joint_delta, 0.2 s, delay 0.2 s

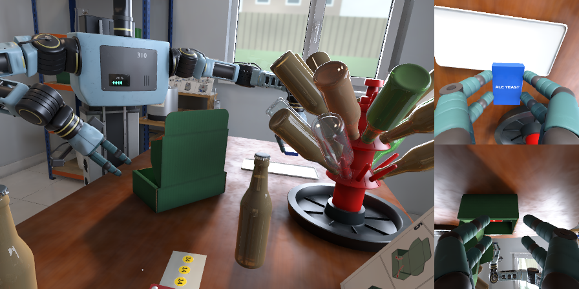R joints 53 75 -67 120 -65 56 28, 389 -149 861, -1 71 -70, -100 -2 0, 46, tips 19 -31 131, 19 31 131, -19 31 131, -19 -31 131. L joints 65 73 -66 88 -95 85 61, 489 436 849, 7 -5 -100, 67 74 1, 40, tips 18 30 130, 19 -26 131, -19 -27 131, -19 29 131. Torso joints 621. Base. Camera 1085 -387 1136, -74 61 -29, 61 79 7

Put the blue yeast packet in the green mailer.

R501500499500500500500501t500500500i500501500m500501500r500499500 L485527505764491533862486t500493499i500511497m500512497r500487497 B500500500
